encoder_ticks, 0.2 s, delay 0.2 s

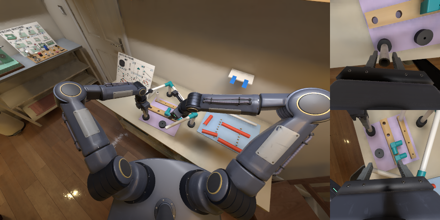R joints 21 43 60 118 -75 45 30, 429 -4 215, 31 35 -88, 80 -60 4, 72. L joints 31 54 45 94 -65 65 3, 503 214 101, -1 0 -100, -62 -78 1, 42. Torso joints 571. Base. Camera 46 9 775, 58 7 -81, 11 -99 0
2284,2541,2736,3396,1195,2555,2387,72,2403,2662,2561,3121,1310,2783,2087,42,571,0,0,2048

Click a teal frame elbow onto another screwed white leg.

2526,2484,2851,3423,1355,2633,2068,72,2369,2611,2586,3105,1368,2835,2164,46,570,0,0,2048
